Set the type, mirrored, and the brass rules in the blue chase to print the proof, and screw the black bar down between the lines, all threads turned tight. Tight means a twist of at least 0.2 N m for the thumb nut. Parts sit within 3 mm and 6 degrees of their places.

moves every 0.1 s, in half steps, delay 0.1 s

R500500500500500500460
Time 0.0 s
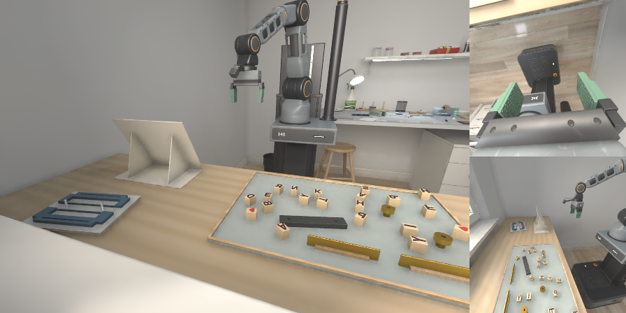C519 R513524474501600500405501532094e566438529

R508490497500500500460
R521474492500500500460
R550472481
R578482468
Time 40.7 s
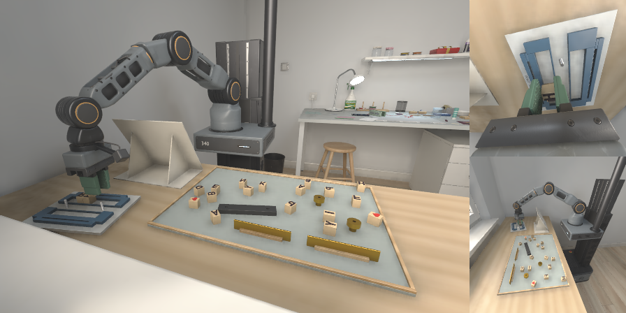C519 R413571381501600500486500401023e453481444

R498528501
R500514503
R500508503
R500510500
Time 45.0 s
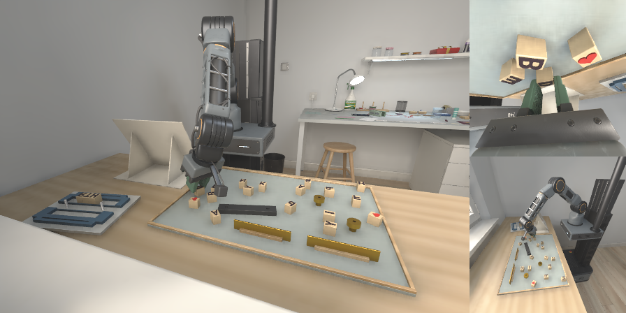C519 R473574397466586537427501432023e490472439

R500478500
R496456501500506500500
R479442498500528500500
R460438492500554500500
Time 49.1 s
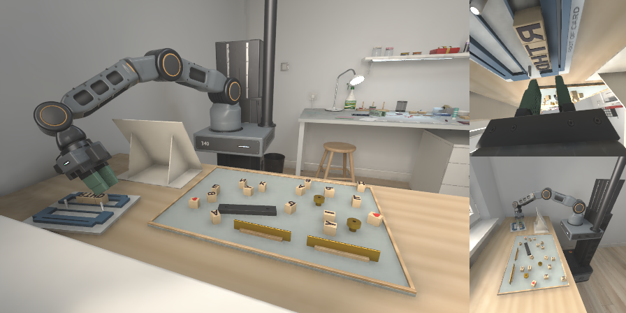C519 R423566380549587495511500599028e446490445

R619492488500474510500
R621500487499470513500
R622500488499466513500
R622500488498464514500
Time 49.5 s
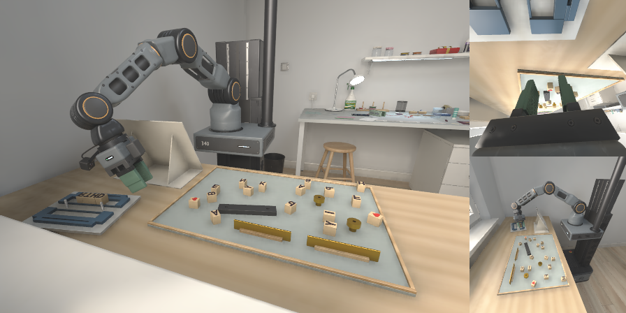C519 R451564377540591505488500599037e464476442

R621500487496464515500
R623500486495462514500
R622500484495460514500
R621502487493460515500
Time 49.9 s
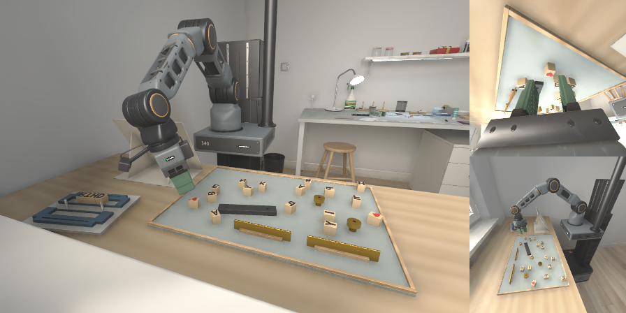C519 R478564374527595512460500592037e480473439

R623500486492460513500
R620500485491460511500
R620500482488460511500
R622500484490462510500
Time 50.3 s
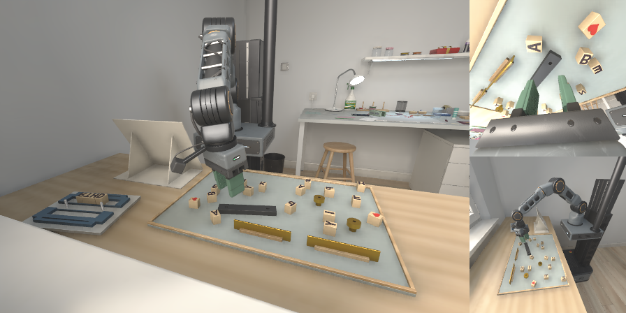C519 R502564371514598513437499577037e493473438

R622500484490466510500
R622500484489468508500
R620502485489470505500
R608502486491474504500
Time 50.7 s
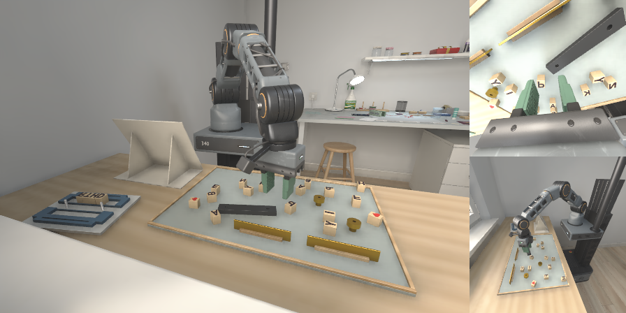C519 R532564367503600506416499555037e512480438

R594504487492480503500
R576514490496486501500
R557524491496490501500
R531528495497494500500
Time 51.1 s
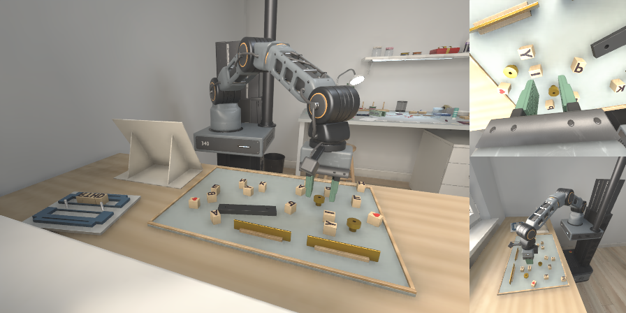C519 R552567364500600502409499542037e521490437

R512524499
R502516499
hold
hold
